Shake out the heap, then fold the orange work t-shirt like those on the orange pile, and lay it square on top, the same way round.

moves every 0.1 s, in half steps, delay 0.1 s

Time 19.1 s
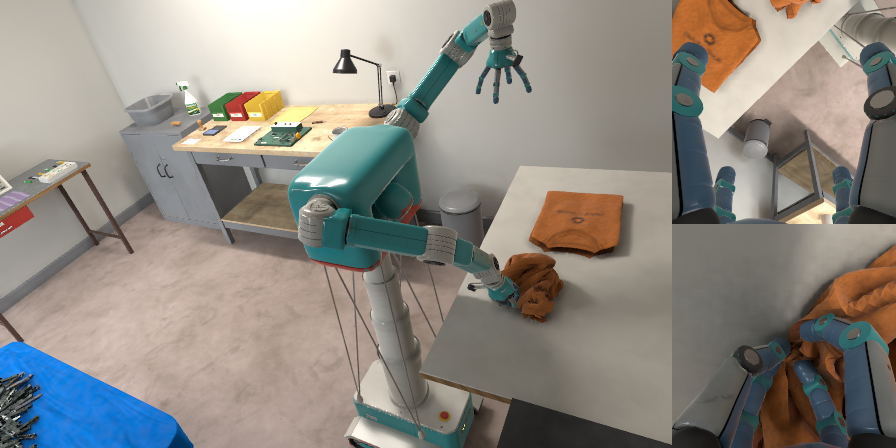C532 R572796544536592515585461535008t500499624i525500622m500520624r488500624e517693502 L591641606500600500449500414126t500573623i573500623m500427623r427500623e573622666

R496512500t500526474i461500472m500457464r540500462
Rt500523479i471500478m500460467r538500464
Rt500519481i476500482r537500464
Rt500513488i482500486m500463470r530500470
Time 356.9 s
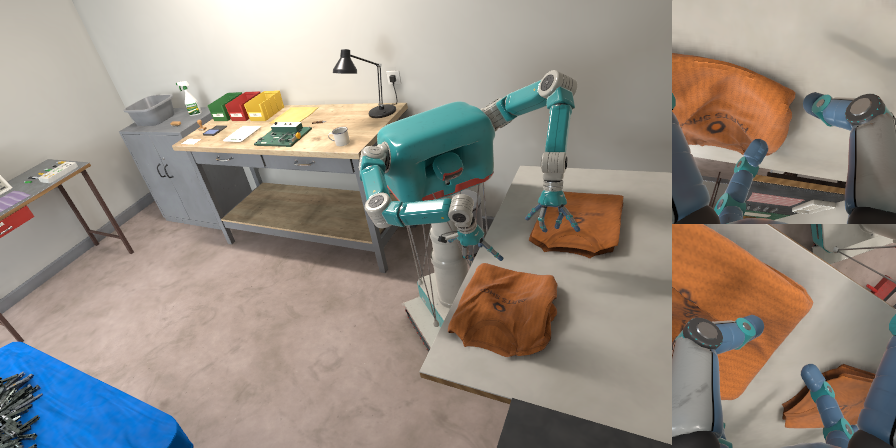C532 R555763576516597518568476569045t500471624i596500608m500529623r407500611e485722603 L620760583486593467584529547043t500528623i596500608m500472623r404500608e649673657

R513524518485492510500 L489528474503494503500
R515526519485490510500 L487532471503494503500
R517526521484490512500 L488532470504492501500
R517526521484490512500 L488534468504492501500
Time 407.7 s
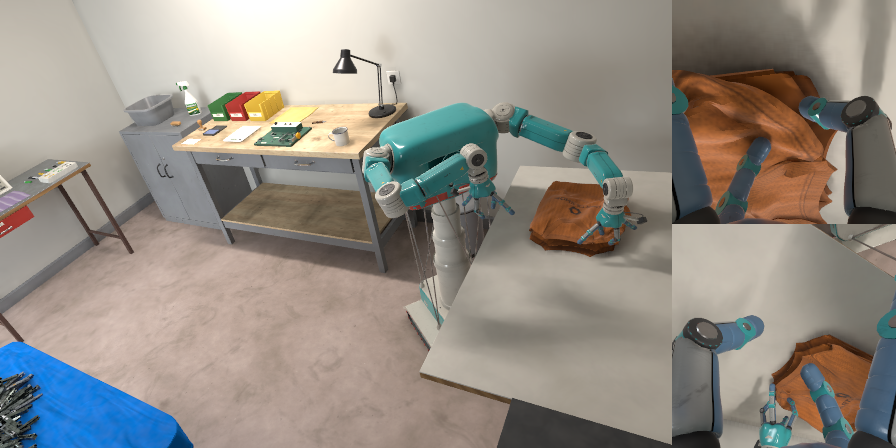C532 R572742600513599496574492567044t500471624i595500610m500529623r404500609e495709596 L668785590498599512513512402035t500524623i596500609m500476623r404500609e669731656

L501508504500500500500
L501508504t500501501m500500501
hold
hold
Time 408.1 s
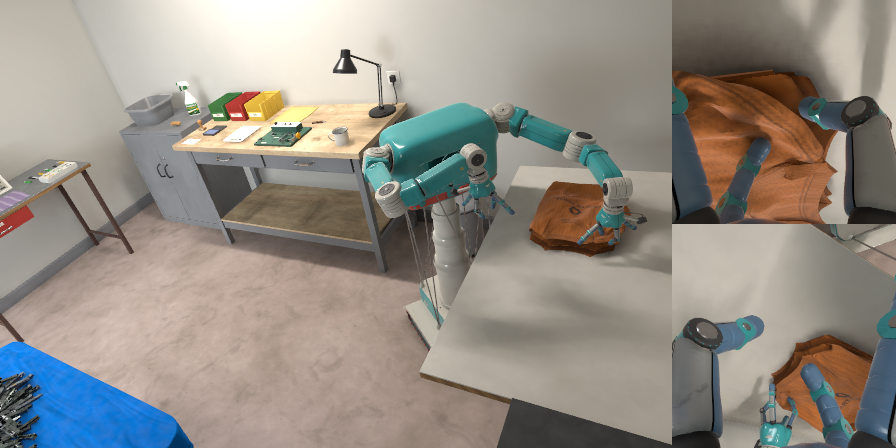C532 R572742600513599496574492567044t500471624i595500610m500529623r404500609e495709596 L668785590498599512513512402035t500524623i596500609m500476623r404500609e669731656

Lt500501501
hold
Lm500503501
L500504503m500504500
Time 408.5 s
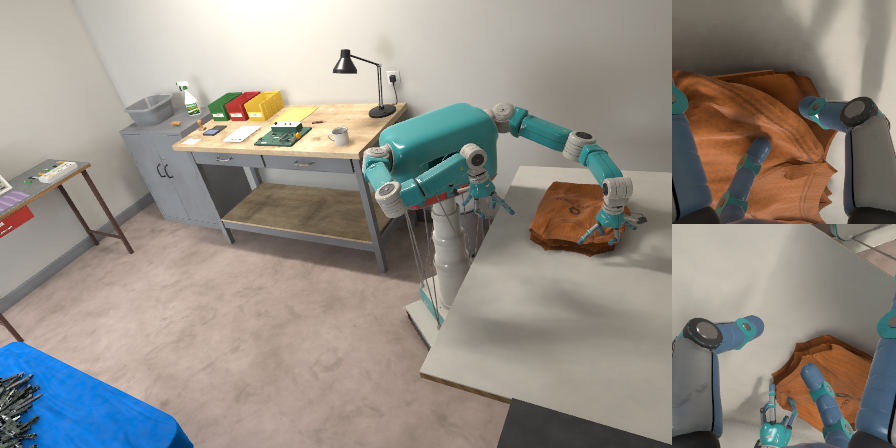C532 R572742600513599496574492567044t500471624i595500610m500529623r404500609e495709596 L668785590498599512513512402035t500524623i596500609m500476623r404500609e669731656

L500502503m500505500
Lm500505500
L501502502m500505500
Lt500495498m500505498
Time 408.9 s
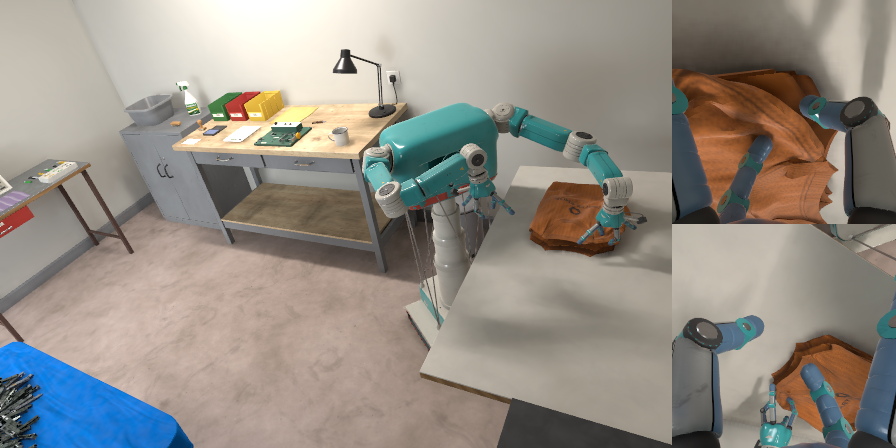C532 R572742600513599496574492567044t500471624i595500610m500529623r404500609e495709596 L668785590498599512513512402034t500525624i596500609m500478624r404500609e669731656

Lt500491497i499500501m500510496r502500502
Li498500501
L500500503i498500502m500506498r503500503
Lm500503499r503500503
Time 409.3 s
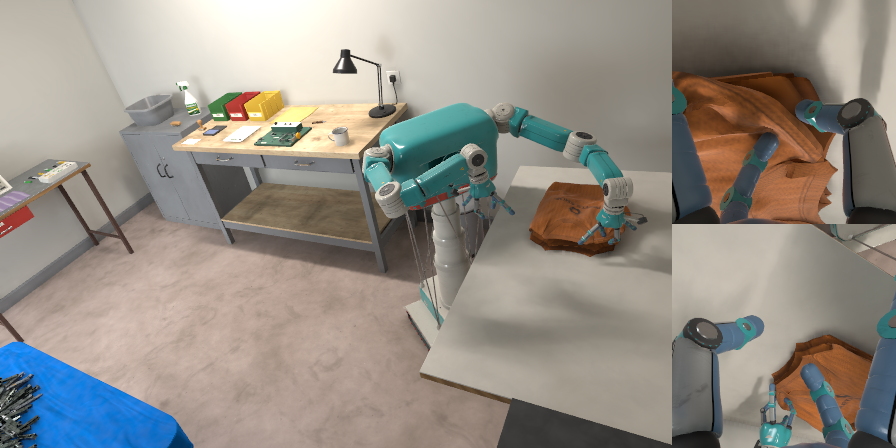C532 R572742600513599496574492567044t500471624i595500610m500529623r404500609e495709596 L668785589498599512513512402020t500520622i594500610m500486620r406500610e669731656

Lt500496499i497500502
Lt500497499i499500501m500503499r501500501
Lt500496499i499500501m500504499
Lt500496499i498500502m500506498
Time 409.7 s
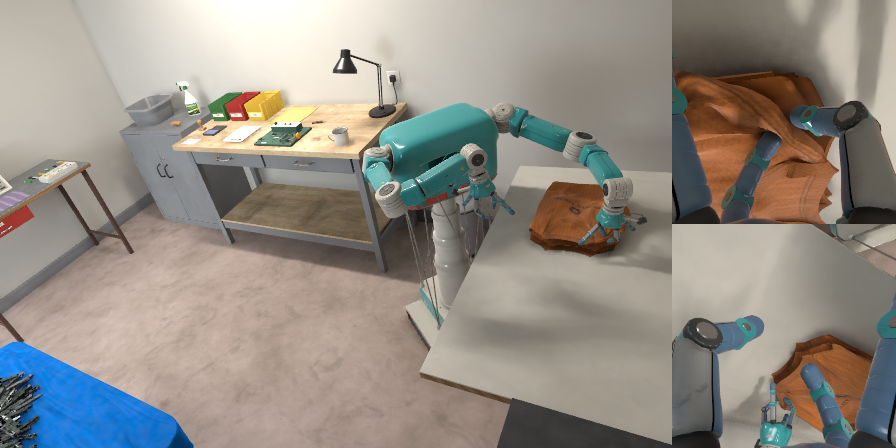C532 R572742600513599496574492567044t500471624i595500610m500529623r404500609e495709596 L668785590498599512513512402012t500514620i593500611m500489619r408500612e669731656

Lt500496499i499500501m500506498
Lt500495498m500506497r501500501
Lt500495498m500506497
Lt500495498i499500500m500506497
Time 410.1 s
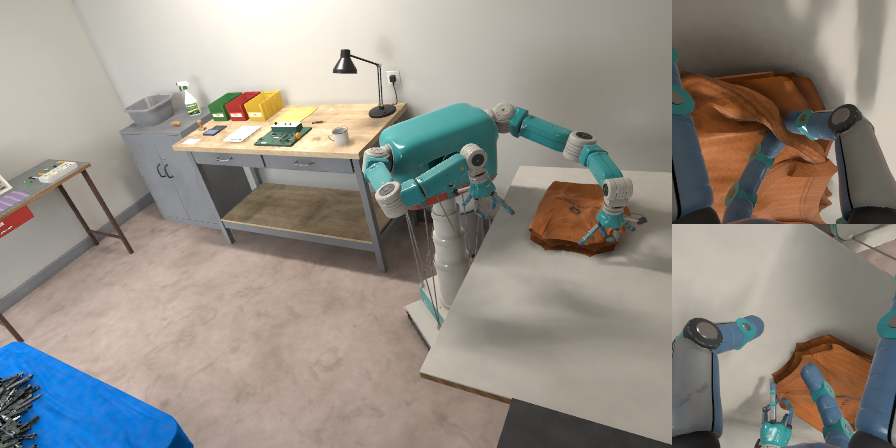C532 R572742600513599496574492567044t500471624i595500610m500529623r404500609e495709596 L668785590498599512513512402001t500509619i592500613m500495617r408500612e669731656

Lt500495498m500507497r501500501
Lt500494497i499500501m500508496
Lt500493496i496500503m500510495r501500501
Lt500491496m500511494
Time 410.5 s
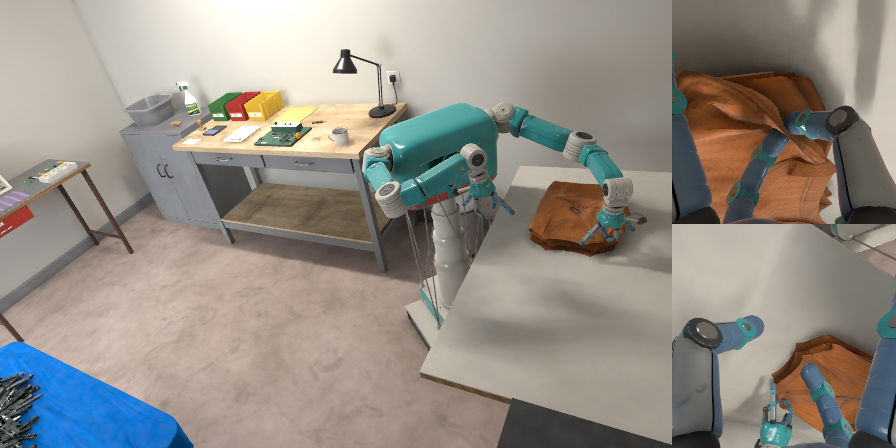C532 R572742600513599496574492567044t500471624i595500610m500529623r404500609e495709596 L668785590498599512513512402000t500509620i590500614m500496617r409500613e669731656

Lt500490495i498500502m500512493r501500501
Lt500488494i498500501m500514491
Lt500487493m500515490r501500501
Lt500487491m500517488
L500494503t500486491i497500502m500518487r501500501
L500490503t500485490i497500502m500520486
L500486503t500484489i496500502m500520484r501500501
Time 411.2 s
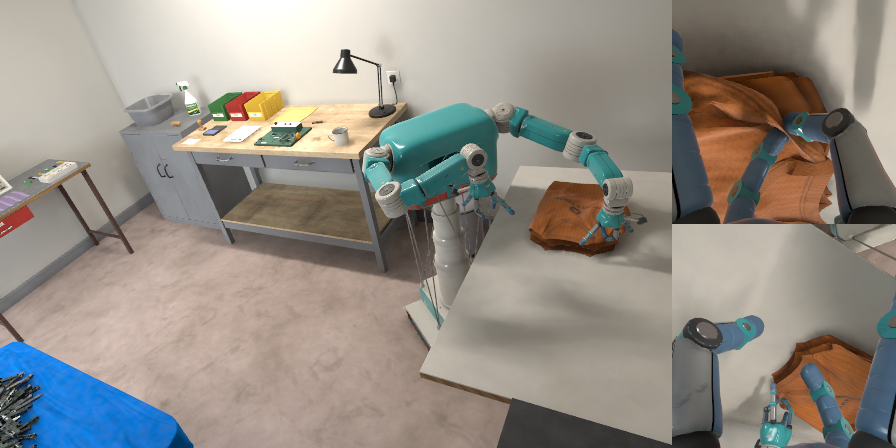C532 R572742600513599496574492567044t500471624i595500610m500529623r404500609e495709596 L668785590498599512513512402000t500508621i585500617m500496619r411500615e670731656

L498484504t500483488m500521483
L498482504t500482488i498500501m500522482r501500501
L500482503t500482487i499500501m500523481
L500480503497500500500t500481486i498500501m500524480r501500501
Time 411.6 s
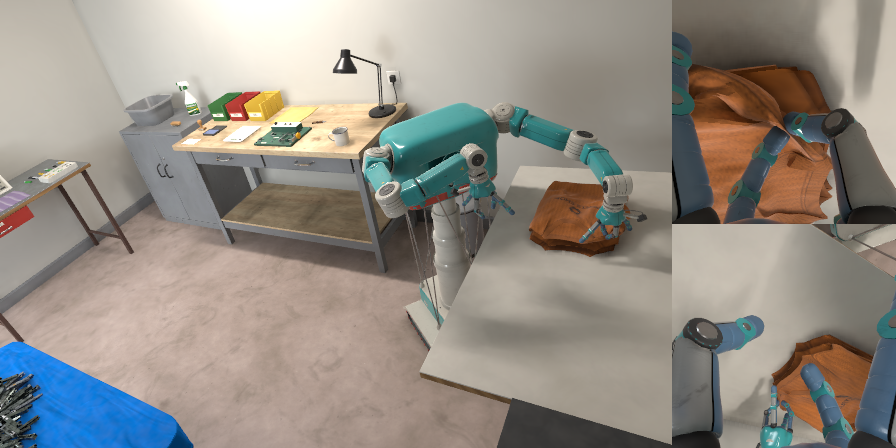C532 R572742600513599496574492567044t500471624i595500610m500529623r404500609e495709596 L668782590498599512513512402000t500508621i581500619m500496619r412500615e670730657

L498478504m500525479
L498478507t500480485i498500501m500526478r501500501
L498478507497500500500t500479484m500526476
L499478506t500478483i498500501m500527475r501500501
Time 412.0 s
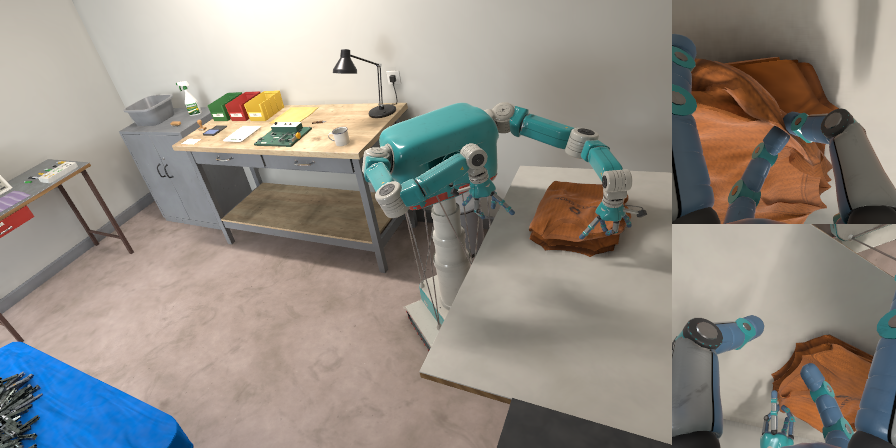C532 R572742600513599496574492567044t500471624i595500610m500529623r404500609e495709596 L667778591499599511513511401000t500508621i579500620m500497619r413500616e673728658

L501476507t500478482m500528474
L498474507t500477482i498500501m500529473r502500501
L498474507497500500500t500477481i498500501m500529472
L498478507
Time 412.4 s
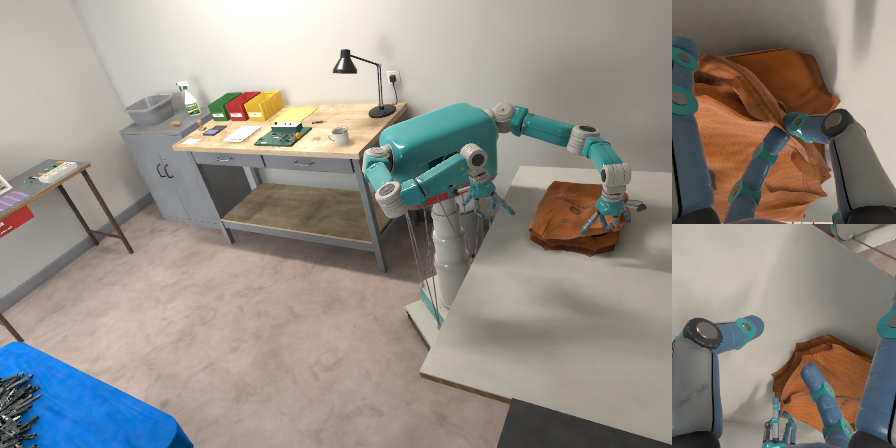C532 R572742600513599496574492567044t500471624i595500610m500529623r404500609e495709596 L667774592499600509513510401000t500508621i577500621m500497619r416500618e674726660

hold
L498494501r497500498
Li499500500
hold
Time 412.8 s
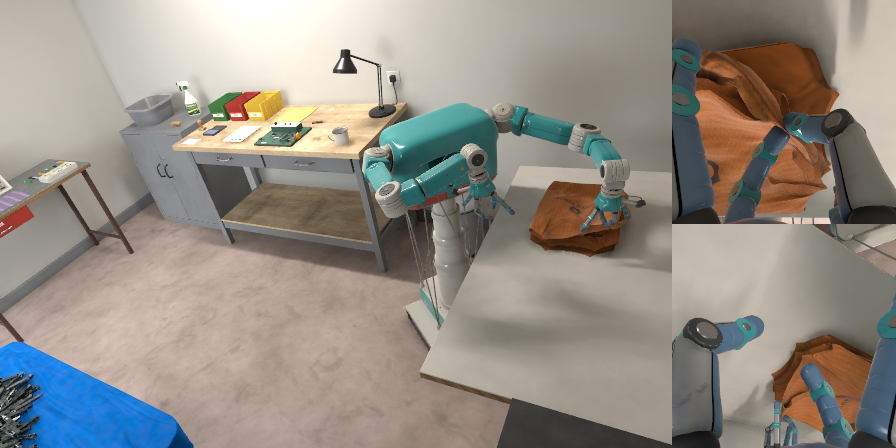C532 R572742600513599496574492567044t500471624i595500610m500529623r404500609e495709596 L667772592499600509513509401000t500508621i576500622m500497619r419500620e675726660

L500498503
L500496503
L499484506
L499470511
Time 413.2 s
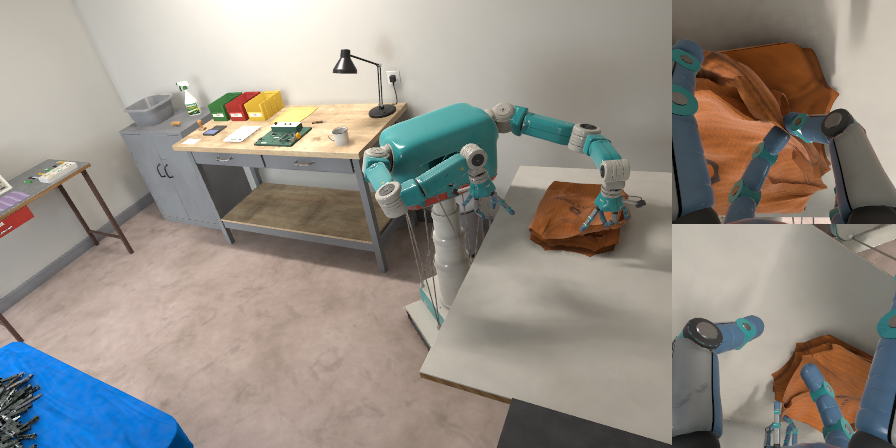C532 R572742600513599496574492567044t500471624i595500610m500529623r404500609e495709596 L667771593499600509513509401000t500508621i575500622m500497619r418500620e675725660

L498462517497500500500
L499462518e518478516
L496464518e515474513
L496464518e514476514
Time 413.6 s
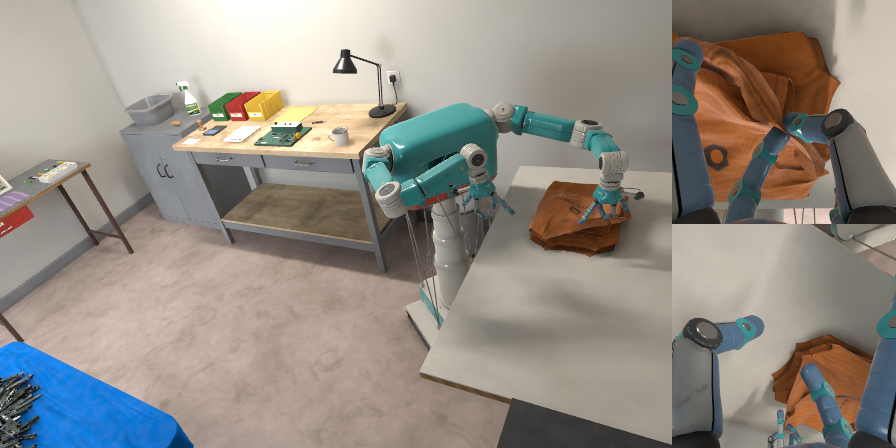C532 R572742600513599496574493567044t500471624i595500610m500529623r404500609e495709596 L667764596499600508513508401000t500508621i575500622m500497619r418500620e679721663

L495466519e514474514
L494466522497500500500e516474518
L494466522
L494468525497500500500e516476520
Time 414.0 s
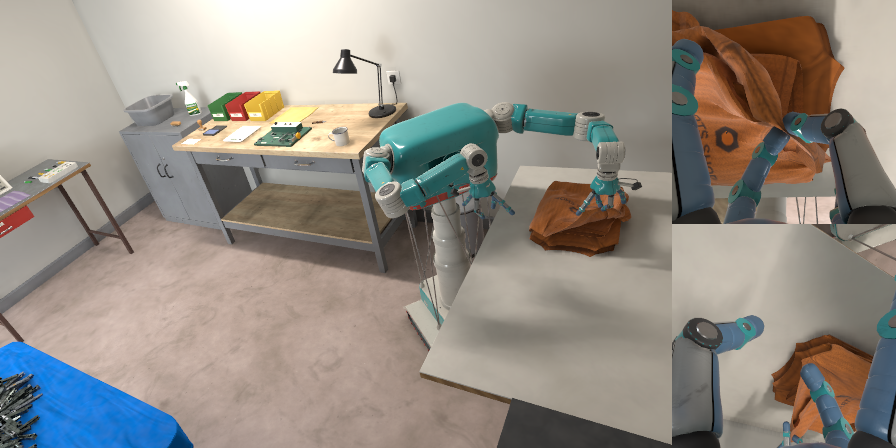C532 R572742600513599496574492567044t500471624i595500610m500529623r404500609e495709596 L666758600499600506513506401000t500508621i575500622m500497619r418500619e682716667

L493468526497500500500e517474525
L493468526497500500500e514478522
L491466527496500501500e515482526
L491468530496500501500
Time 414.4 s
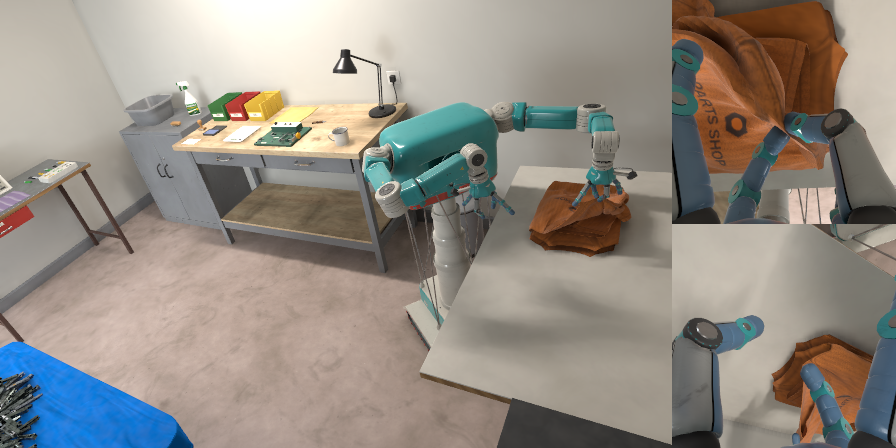C532 R572742600513599496574492567044t500471624i595500610m500529623r404500609e495709596 L664751605499600504514504401000t500508621i575500622m500497619r418500619e685711672

L491470530497500500500
L489474531497500500500
L491476530497500500500
L491478530497500500500
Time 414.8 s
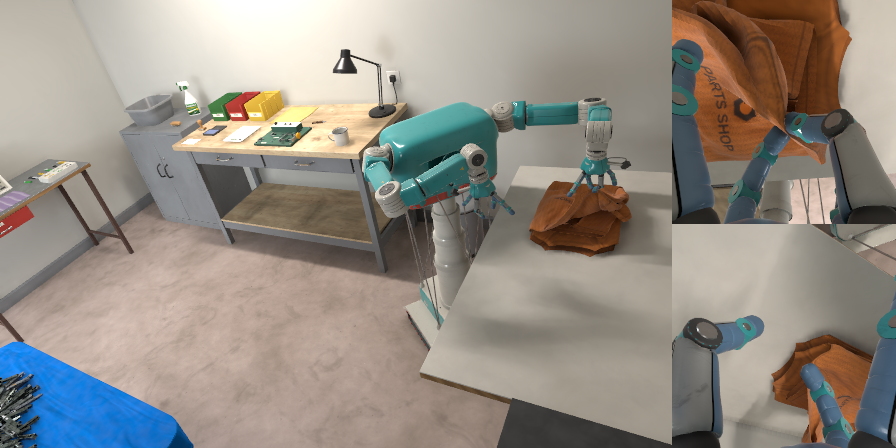C532 R572742600513599496574492567044t500471624i595500610m500529623r404500609e495709596 L662746612500600501514501401000t500508621i575500622m500497619r418500619e688708678

L489480531497500500500
L489482531496500498500
L490484533496500498500
L492484535497500500500
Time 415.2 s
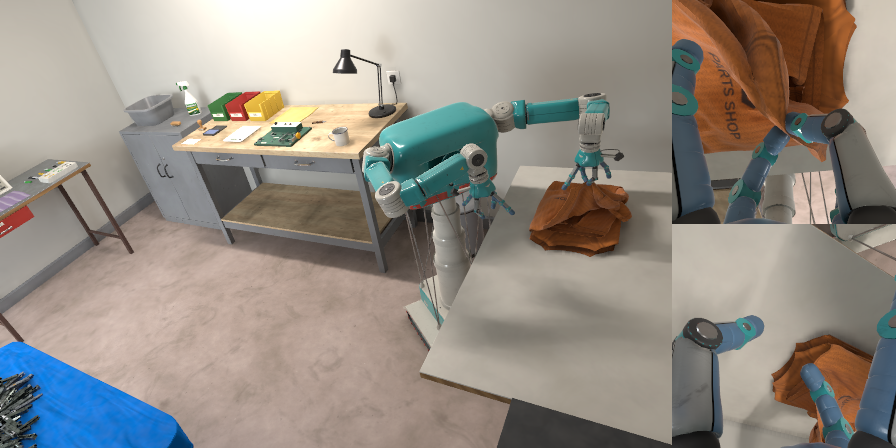C532 R572742600513599496574492567044t500471624i595500610m500529623r404500609e495709596 L660742618501600499514498401000t500508621i575500622m500497619r418500619e691706683

L489484534496500501500
L489486534
L490488533497500500500
L489488531496500498500
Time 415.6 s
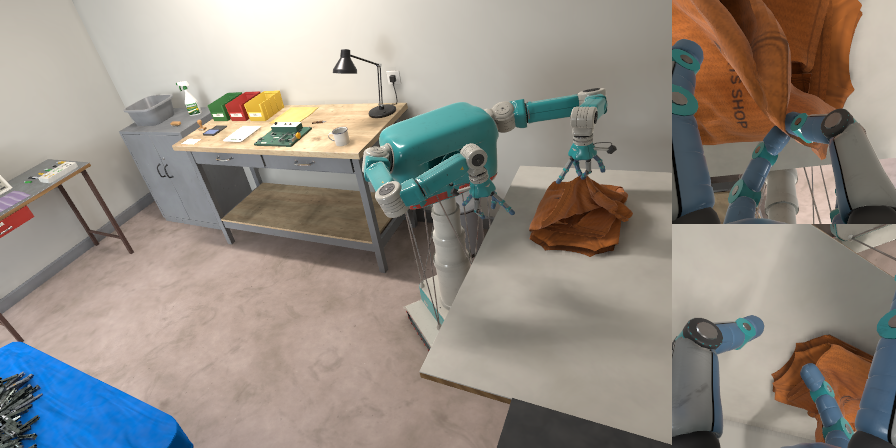C532 R572742600513599496574492567044t500471624i595500610m500529623r404500609e495709596 L658740625500600496514496401000t500508621i575500622m500497619r417500619e693704689

L491490530
L492494529497500500500
L491496525
L492496522497500500500
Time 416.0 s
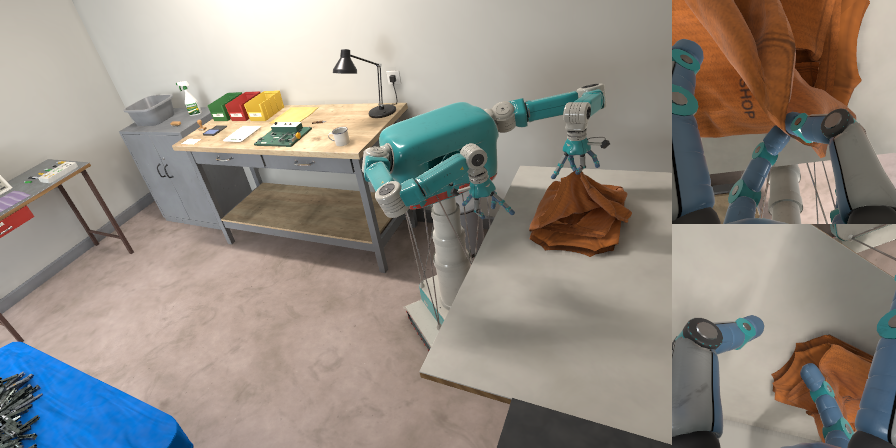C532 R572742600513599496574492567044t500471624i595500610m500529623r404500609e495709596 L656739631501600493513493401000t500508621i575500622m500497619r417500619e694703694

L495496519497500500500
L496496518497500500500
L496496511
L497496505
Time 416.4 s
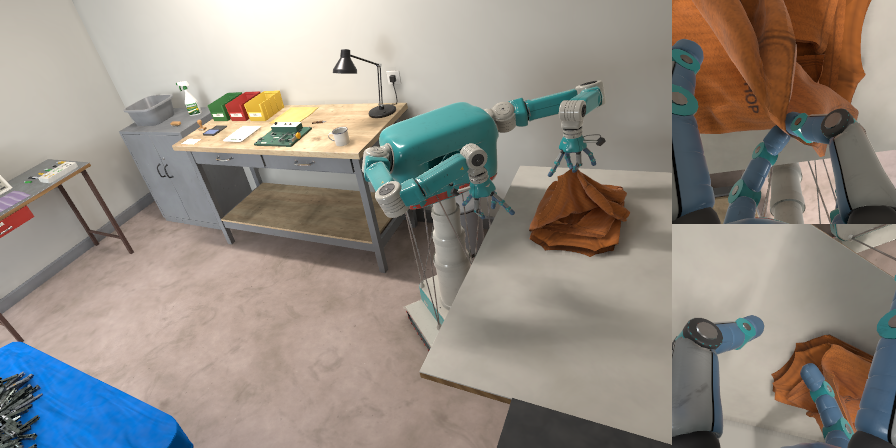C532 R572742600513599496574492567044t500471624i595500610m500529623r404500609e495709596 L655739635502600492513492401000t500508621i575500622m500497619r417500619e695702697

hold
hold
hold
hold
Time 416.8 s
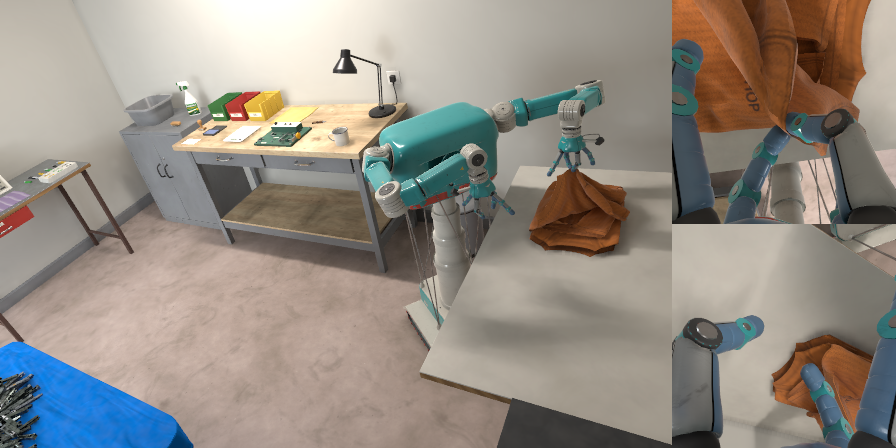C532 R572742600513599496574492567044t500471624i595500610m500529623r404500609e495709596 L655739635501600492513492401000t500508621i575500622m500497619r417500619e695702697

hold
hold
hold
hold
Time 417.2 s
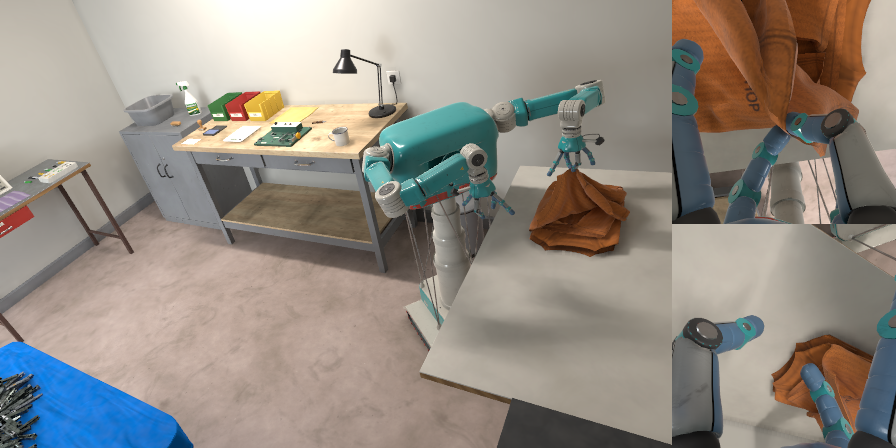C532 R572742600513599496574492567044t500471624i595500610m500529623r404500609e495709596 L655739635501600492513492401000t500508621i575500622m500497619r417500619e695702697

hold
hold
hold
L500498503498500497500
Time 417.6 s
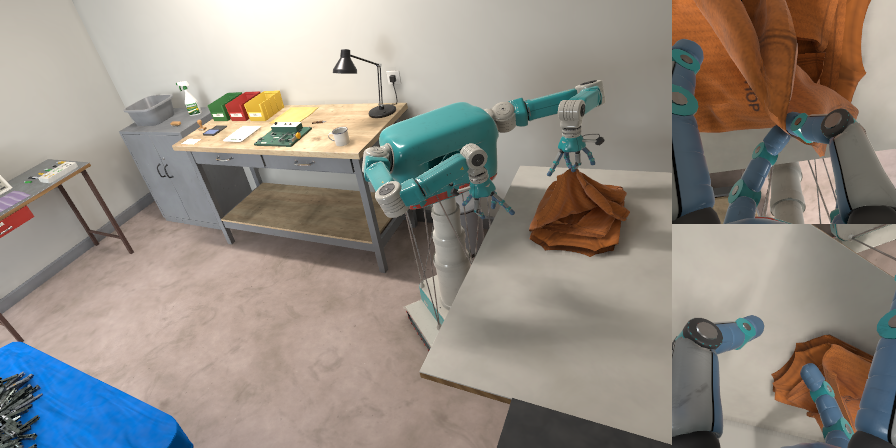C532 R572742600513599496574492567044t500471624i595500610m500529623r404500609e495709596 L655739635501600492513492401000t500508621i575500622m500497619r417500619e695702697

L500498503496500495500
L498496501495500491500
L498496501493500485500
L497498502491500479500
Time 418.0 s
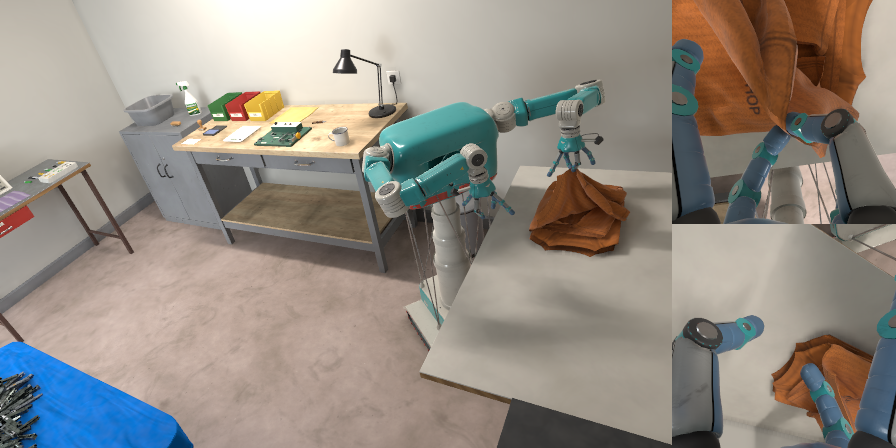C532 R572742600513599496574493567044t500471624i595500610m500529623r404500609e495709596 L655739635505599489513489401000t500508621i575500622m500497618r417500619e695702697

L497498502490498475500
L497498502489498473500
L497498502489498473500
L497498502489500473500
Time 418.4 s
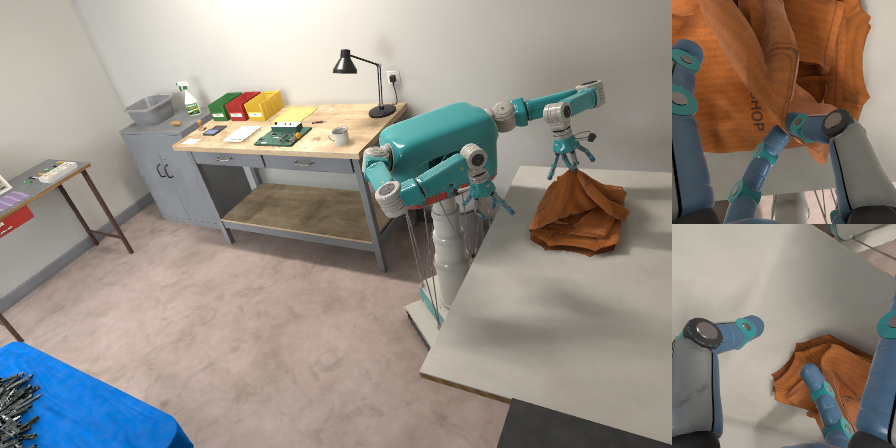C532 R572742600513599496574493567044t500471624i595500610m500529623r404500609e495709596 L655739635523596483511480403000t500508621i575500622m500497618r417500619e694701694

L497498502489500476500m500528473e493486485
L497498502491498479500e492476486
L500496503494498482500
L498498501495500487500e494486489
